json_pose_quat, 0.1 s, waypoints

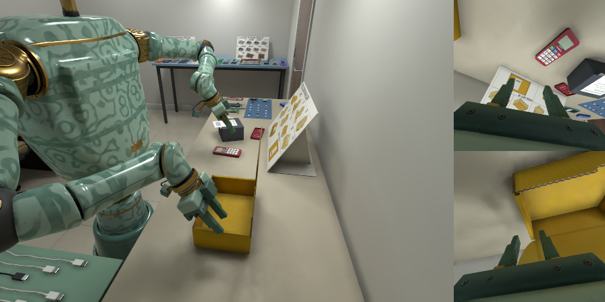R 484 -185 959, 55 5 -83, -8 100 0, 40. L 401 265 1008, 46 19 -87, -44 90 -3, 59. Base. Camera 611 -590 1416, -22 83 -51, 97 25 -1
{"right": {"position": [0.484, -0.185, 0.959], "rotation": [0.290, -0.039, 0.956, 0.014], "gripper": 0.040}, "left": {"position": [0.401, 0.265, 1.008], "rotation": [0.255, -0.220, 0.941, 0.043], "gripper": 0.059}, "base": [0.000, 0.000, 0.000]}

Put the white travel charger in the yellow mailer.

{"right": {"rotation": [0.292, -0.039, 0.956, 0.012]}, "left": {"position": [0.373, 0.338, 1.005], "rotation": [0.249, -0.244, 0.936, 0.048], "gripper": 0.063}}
